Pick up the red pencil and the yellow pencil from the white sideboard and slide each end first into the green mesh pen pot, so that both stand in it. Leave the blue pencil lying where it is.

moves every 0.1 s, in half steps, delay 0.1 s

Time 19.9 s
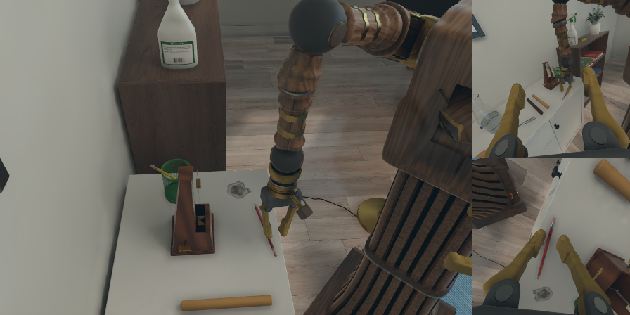C543 R525696390497598480404491472022e539564403 L582614335421505561561496579100e690563302

R509562490512500485500
R510552492
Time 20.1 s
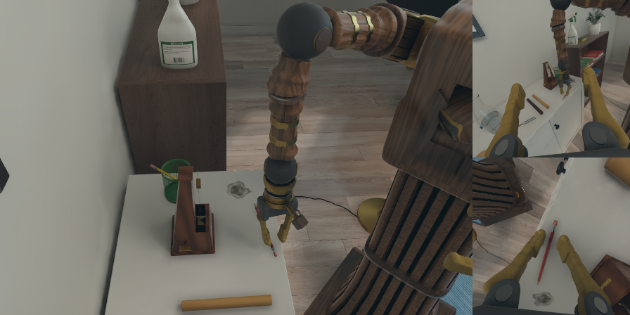C543 R524701389502599485404498472022e535568406 L582614335421505561561496579100e690563302

R514536495
R516526496
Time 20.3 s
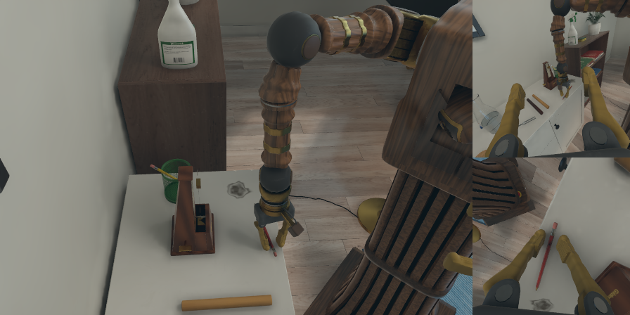C543 R524705389505599487404501472022e531573408 L582614335421505561561496579100e690563302

hold
hold
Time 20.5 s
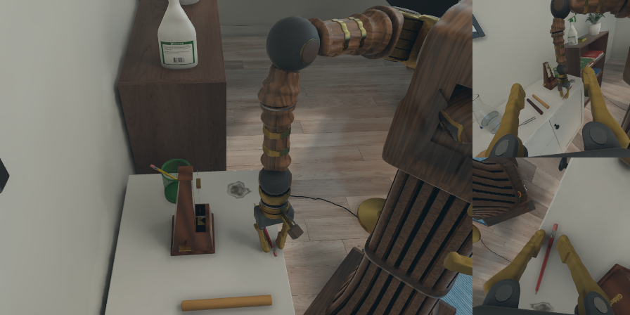C543 R524706389504599487404501472022e531575408 L582614335421504561561496579100e690563302

hold
hold
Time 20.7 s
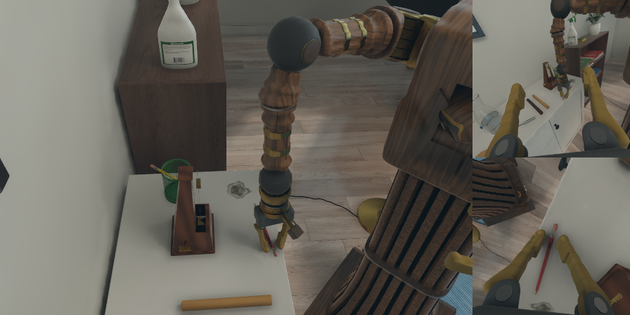C543 R524706389504599487404500472022e531575408 L582614335421504561561496579100e690563302

R515512498500498500490
R515512498500498500490
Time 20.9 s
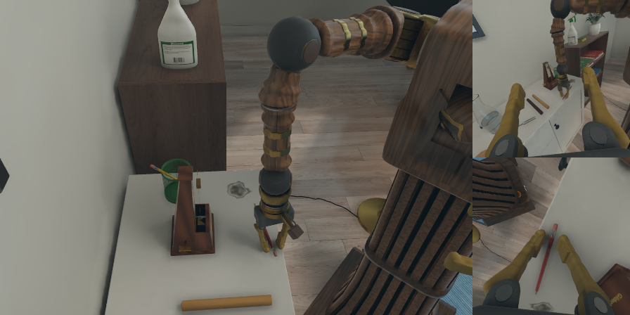C543 R524706389504599487404500472022e531575407 L582614335421504561561496579100e690563302

R515512498499498498490
R518510496499498498493
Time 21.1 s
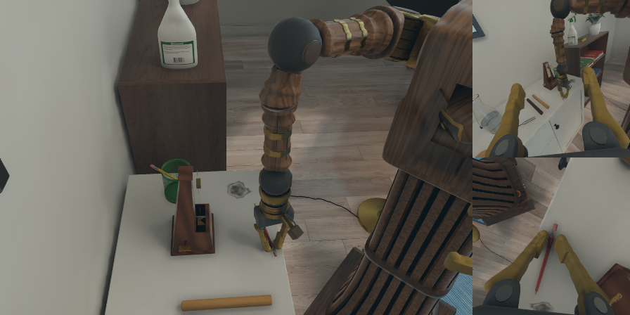C543 R524706389504599487404500472012e531575407 L582614335421504561561496579100e690563302

R518510496
hold
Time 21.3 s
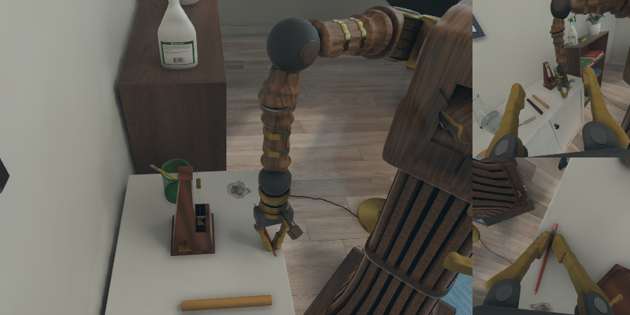C543 R523706389504599487404500472005e531576408 L582614335421505561561496579100e690563302

hold
hold
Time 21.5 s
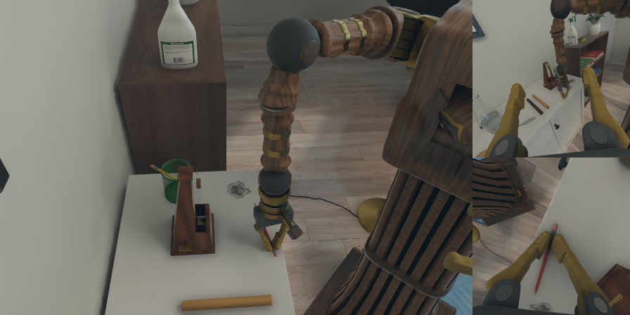C543 R523706389504599487404500472005e531576407 L582614335421504561561496579100e690563302

hold
R518506496
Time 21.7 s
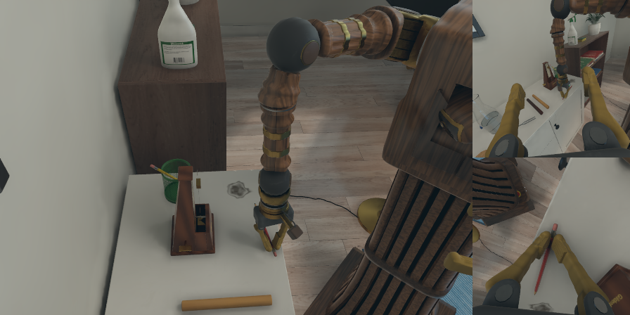C543 R523706389504599487404500472005e531576407 L582614335421504561561496579100e690563302

R518504496
R518502496
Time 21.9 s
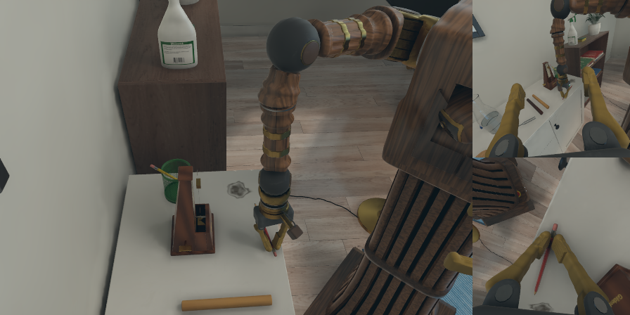C543 R523706389504599487404500472005e531576408 L582614335421504561561496579100e690563302

R518498496
R518486496
R515472498498502499500
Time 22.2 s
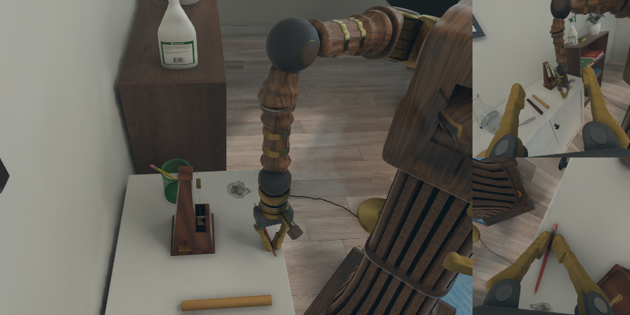C543 R524706389505599487404501472005e531575408 L582614335421505561561496579100e690563302

R507452504489510503500
R499436510480520505500
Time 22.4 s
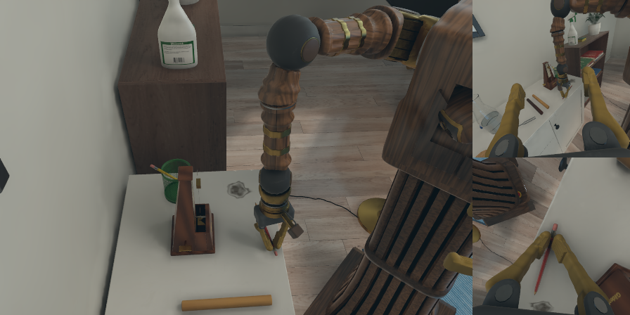C543 R524705389505599487404501472005e531574408 L582614335421504561561496579100e690563302

R488420524471528509500
R475410533468532510500e459444609
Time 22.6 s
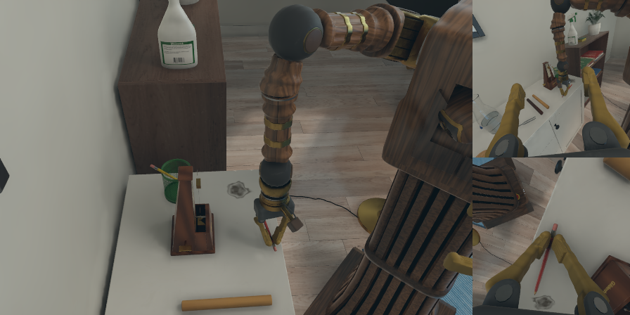C543 R523700389502598482403498476005e532569409 L582614335421504561561496579100e690563302

R463404544466532510500e451446636
R454402550466532510500e447452660
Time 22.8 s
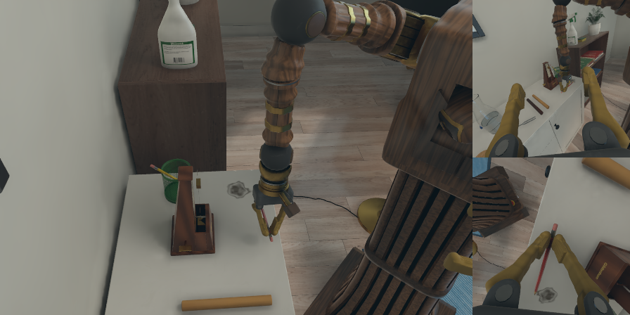C543 R520692392497596474401493485005e533562413 L582614335421504561561496579100e690563302

R446404554466532512500e454460672
R440406554466532512500e461468680
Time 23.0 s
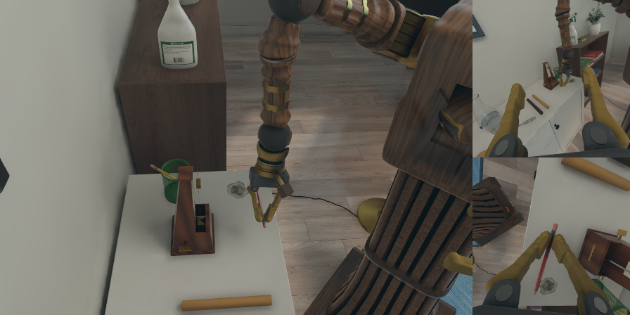C543 R515684396492594466401489495005e531556421 L582614335421504561561496579100e690563302

R436410553464532511500
R430414552464532511500
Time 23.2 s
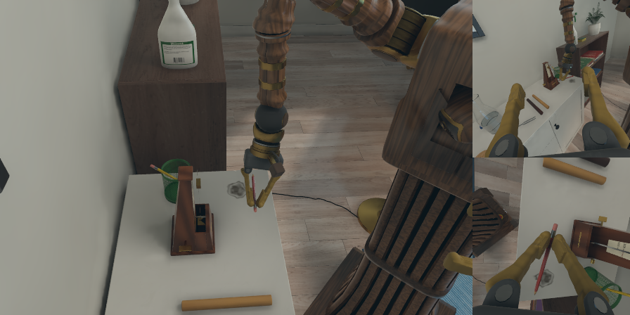C543 R510676401485590458401486506005e529550433 L582614335421504561561496579100e689563302

R428420551463532513500
R425424548465532514500
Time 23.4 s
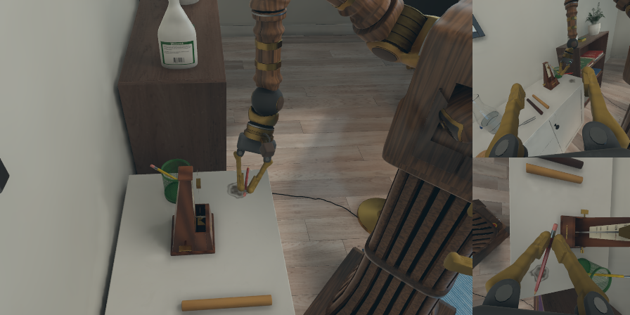C543 R504669405478584451403484516005e529547446 L582614335421504561561496579100e689563302

R424430544465530514500
R421434539465530514500
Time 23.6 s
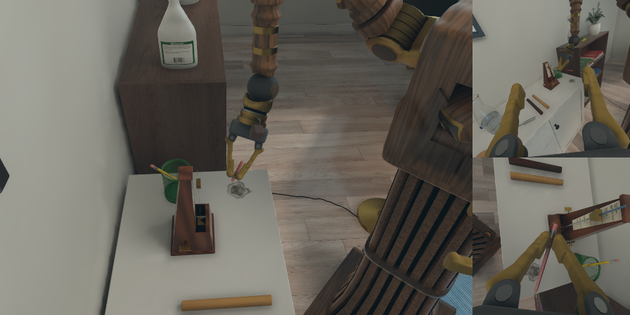C543 R497662409470578445405483527005e530545458 L582614335421504561561496579100e689563302

R418442534463530515500e493544597
R417448532463530515500e486544560
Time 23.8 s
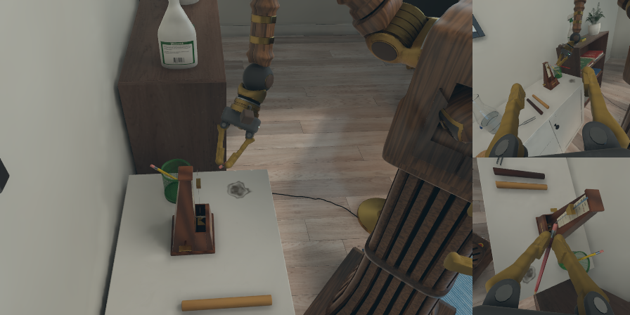C543 R490657413463572441409482537005e531545468 L582614335421504561561496579100e689563302

R416454527463530515500e478548536
R415458523463530515500e471550517
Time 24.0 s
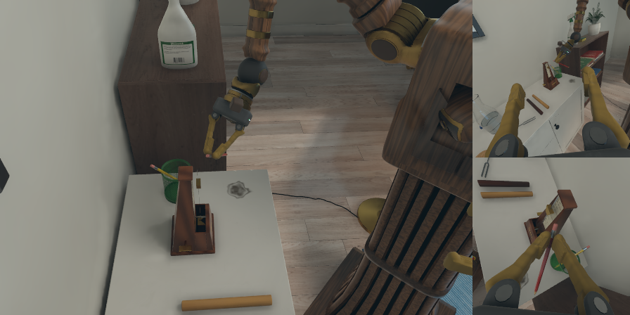C543 R483652416455564438413483546005e532546473 L582614335421505561561496579100e689563302

R414464519463530515500e464560511
R415470515463528515500e459572516
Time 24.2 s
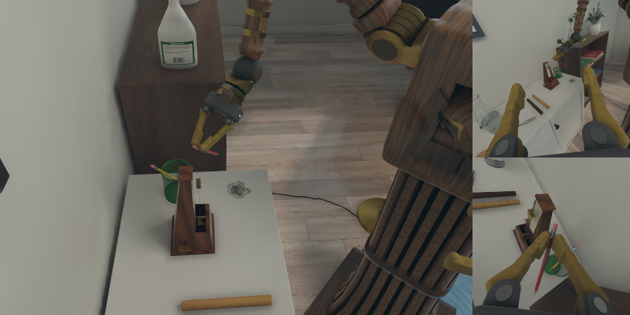C543 R475649418447555436418485555005e531547475 L582614335421504561561496579100e690563302

R415478508463528515500
R416484505463528515500
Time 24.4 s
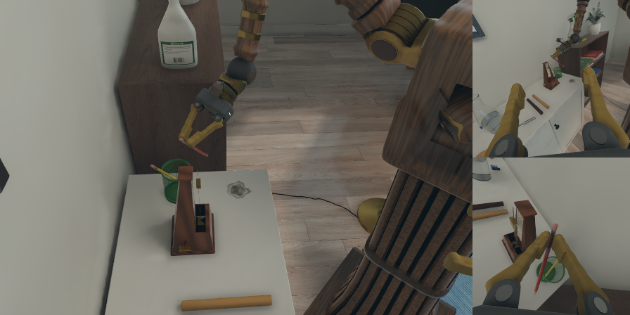C543 R468646419439546435423488563005e530549475 L582614335421505561561496579100e690563302

R423492500467526514500
R434496499470522511500
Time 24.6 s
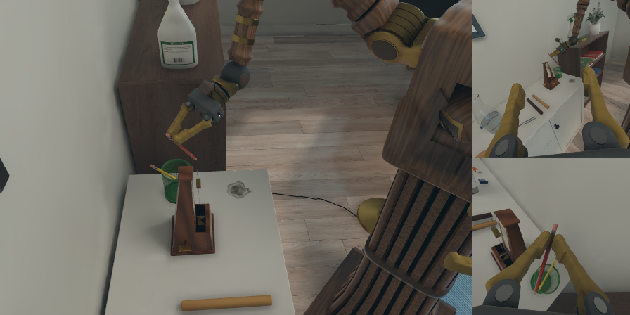C543 R460645420433537436429492570005e528554478 L582614335421505561561496579100e690563302

R453498498479516509500
R469498498484510506500
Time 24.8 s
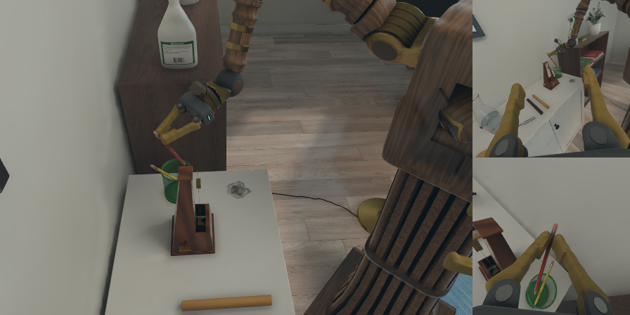C543 R453645420427529438434496575005e525560480 L582614335421505561561496579100e689563302

R486498498491506504500
hold
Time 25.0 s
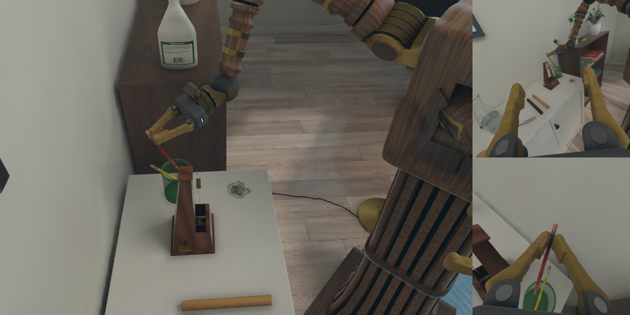C543 R450645420424525439437499578005e524564481 L582614335421505561561496579100e689563302

hold
hold
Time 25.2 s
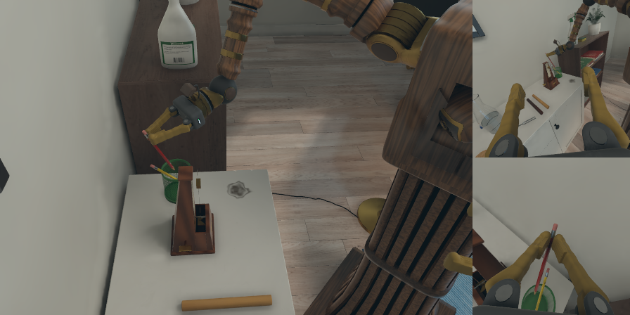C543 R448645420423523440439500579005e524565482 L582614335421505561561496579100e689563302

hold
hold
hold
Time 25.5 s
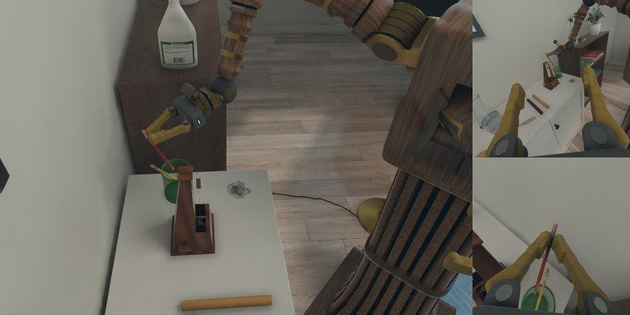C543 R448645420423523440439500579005e524565482 L582614335421504561561496579100e689563302

R509494498
hold
hold
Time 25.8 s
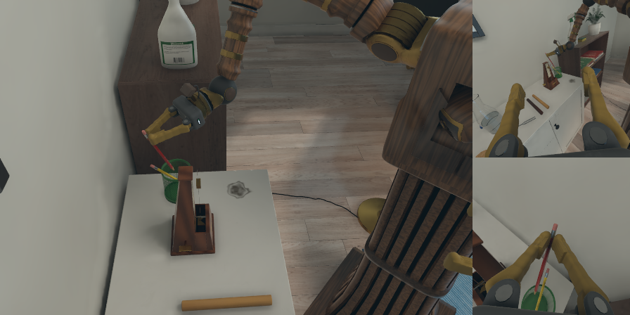C543 R448645420423523440439500579005e524565482 L582614335421505561561496579100e689563302

R509496496
hold
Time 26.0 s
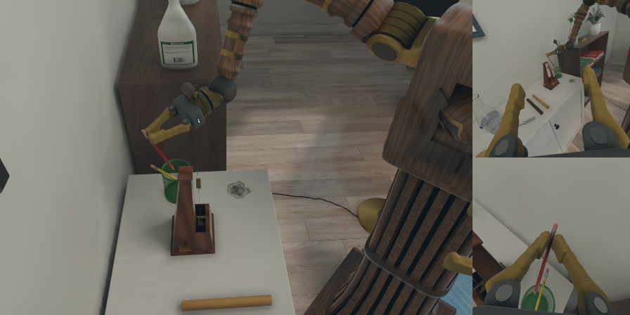C543 R448645420423523440439500579005e524565482 L582614335421505561561496579100e689563302

hold
R511504499501498502500
R514514502
R517534505501498502500
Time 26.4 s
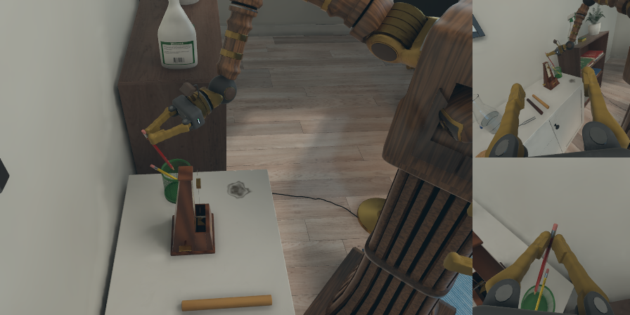C543 R448645420423523440439500579005e524565482 L582614335421505561561496579100e689563302

R523552508e475574493
R526570513e473584491
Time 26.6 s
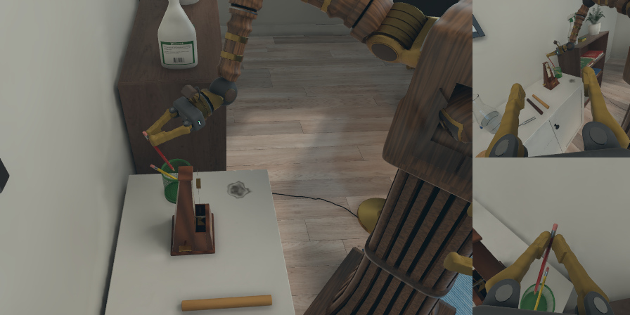C543 R449647421423523440438499579005e523567482 L582614335421505561561496579100e689563302

R526578517
R526580519
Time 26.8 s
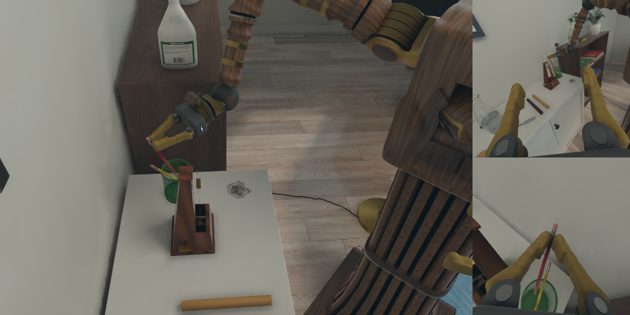C543 R450652421423523440438499579005e522571482 L582614335421505561561496579100e689563302

R525578521499500502500
R523566521
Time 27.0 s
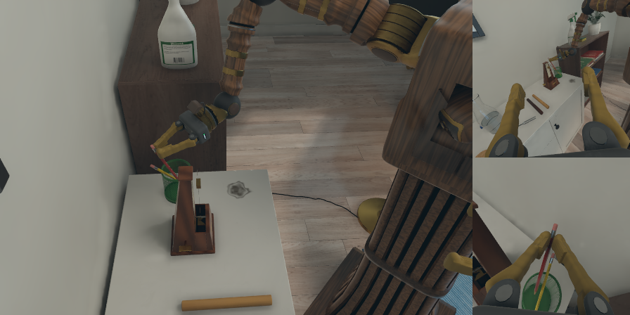C543 R451659422423523440438499579005e521578483 L582614335421505561561496579100e690563302

R520554518502500501500
R517534513
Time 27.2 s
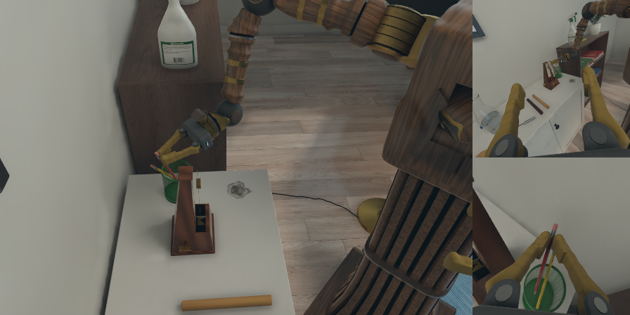C543 R453666424423522440439499579005e520584484 L582614335421505561561496579100e690563302

R513520507
R509508504
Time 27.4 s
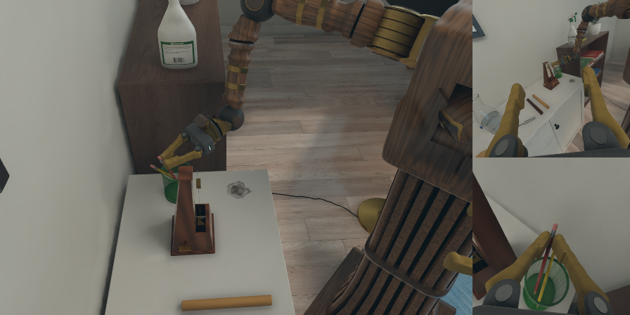C543 R454670425423522440438499579005e520587484 L582614335421505561561496579100e690563302

R507500504
hold
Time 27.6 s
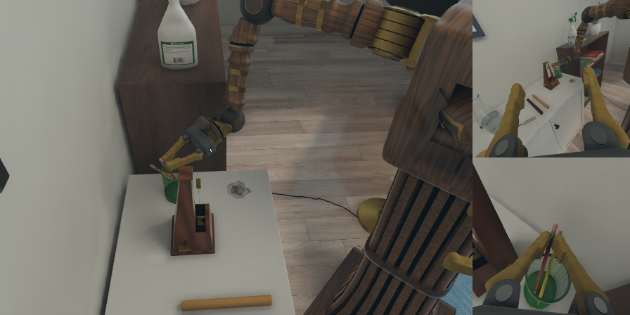C543 R454672425423522440438499579005e519588483 L582614335421505561561496579100e690563302

hold
R505492505500500500528
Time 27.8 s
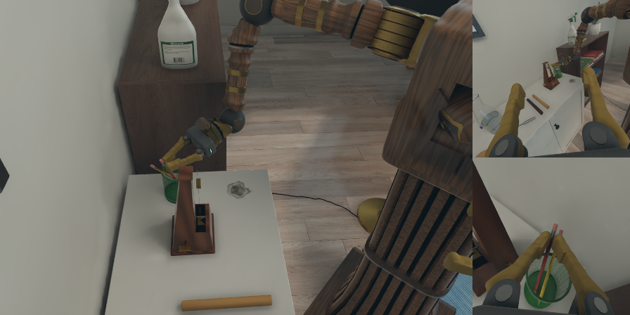C543 R454672425423523440438499579005e519588483 L582614335421505561561496579100e690563302

hold
hold
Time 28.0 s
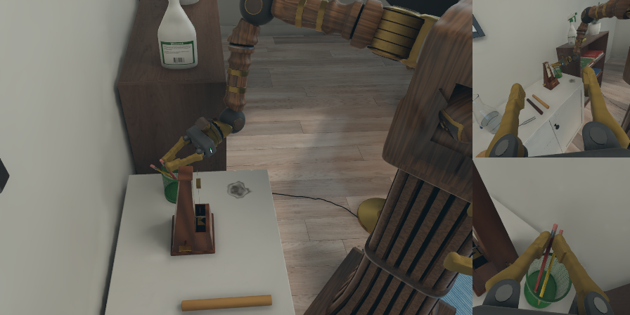C543 R454672425423523440438499579010e519588483 L582614335421505561561496579100e690563302

hold
R507492506501500502540
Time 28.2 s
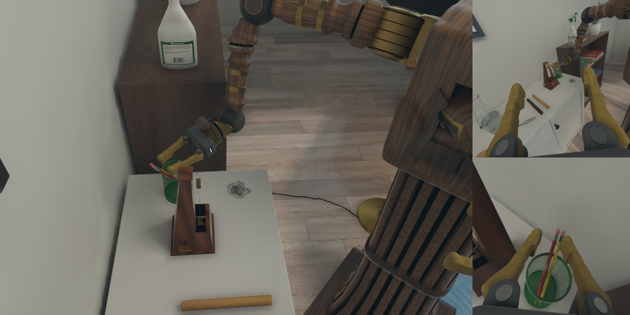C543 R454672425423523440438499579034e519588483 L582614335421505561561496579100e690563302

R512486509501502502540
R519476513503504505540
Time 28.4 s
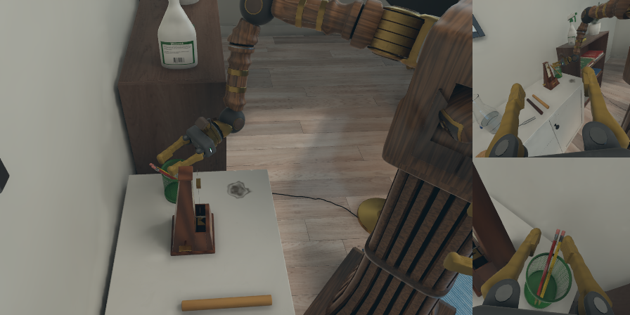C543 R454672425423523440438499579044e519588483 L582614335421505561561496579100e690563302

R536458520503506505537e502482501
R555442521503506505500e508468510
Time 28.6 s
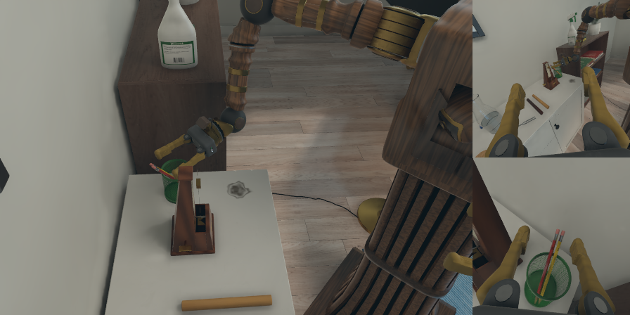C543 R455671426423522441439498579083e520588484 L582614335421505561561496579100e689563302

R574430518e510452509
R583426514499500502500
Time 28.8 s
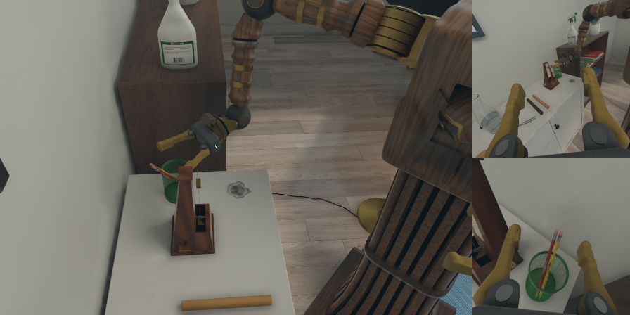C543 R458668427421522442441497580100e521584486 L582614335421504561561496579100e689563302

R580430511500496500500
R572440509499492498500
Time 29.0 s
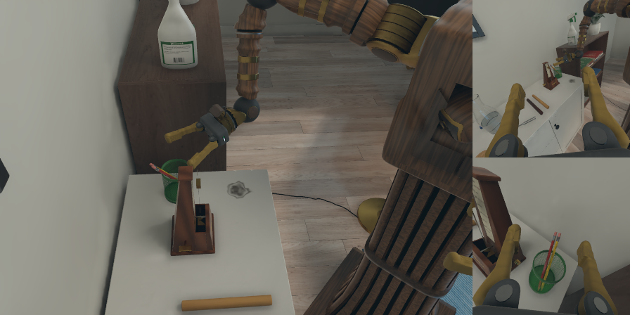C543 R464662429420522444442496581100e522578486 L582614335421504561561496579100e689563302

R554456506
R540470504497494497500
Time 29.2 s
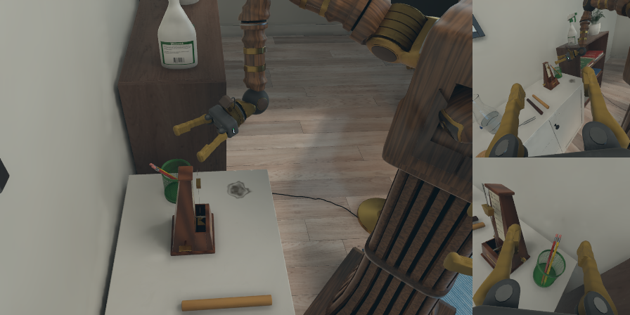C543 R469657430421522443440497580100e523571484 L582614335421504561561496579100e689563302

R525484500
R515492500
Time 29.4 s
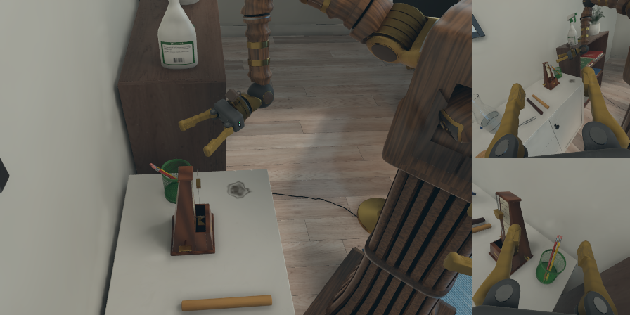C543 R473654431422523441439498579100e524567483 L582614335421504561561496579100e689563302

hold
hold
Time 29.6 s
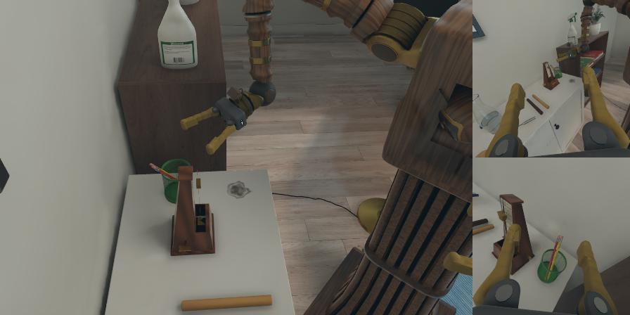C543 R474653431423523441439499579100e524566482 L582614335421504561561496579100e690563302

hold
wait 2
R509500498
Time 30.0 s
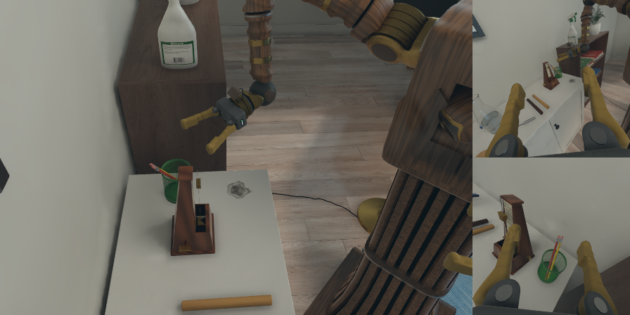C543 R474653431423522440439499579100e524566482 L582614335421505561561496579100e690563302

hold
hold
hold
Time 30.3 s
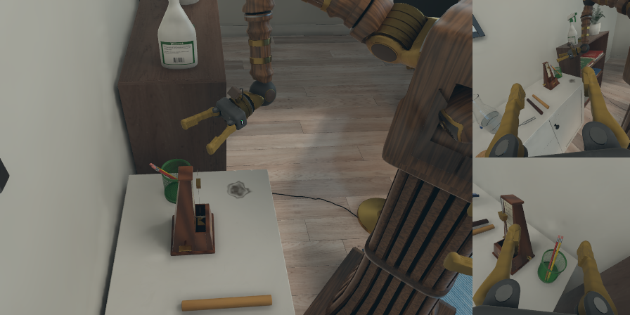C543 R474653431423522440439499579100e524566482 L582614335421505561561496579100e690563302

hold
hold
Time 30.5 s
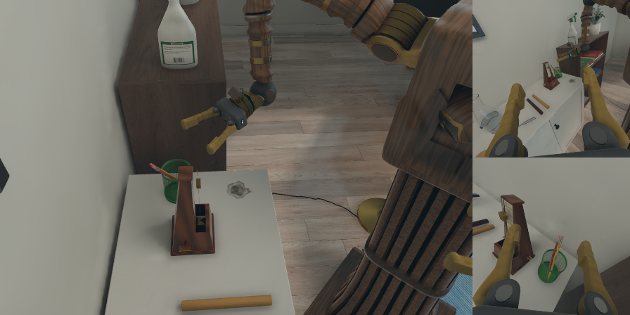C543 R474653431423522440439499579100e524566482 L582614335421504561561496579100e690563302

hold
hold
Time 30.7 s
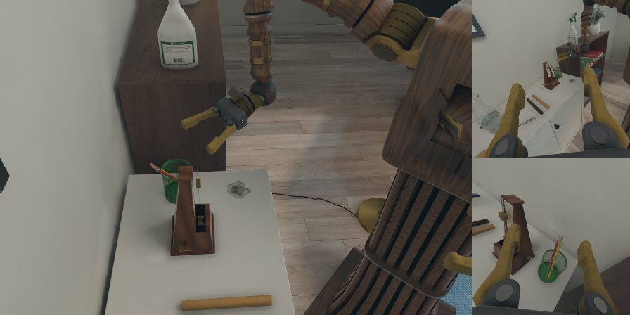C543 R474653431423522440439499579100e524566482 L582614335421505561561496579100e690563302

hold
hold
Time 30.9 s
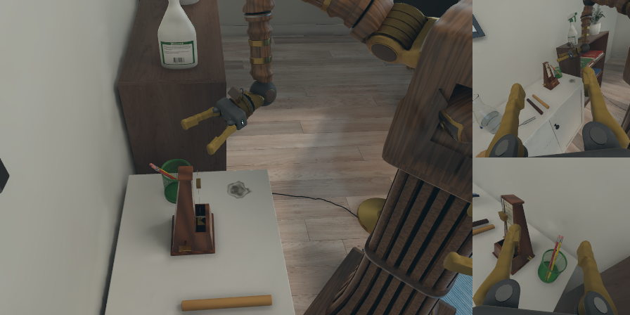C543 R474653431423522440439499579100e524566482 L582614335421505561561496579100e690563302

hold
hold
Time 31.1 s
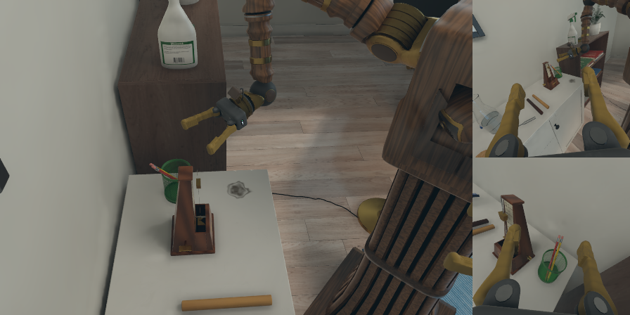C543 R474653431423522440439499579100e524566482 L582614335421505561561496579100e690563302

done
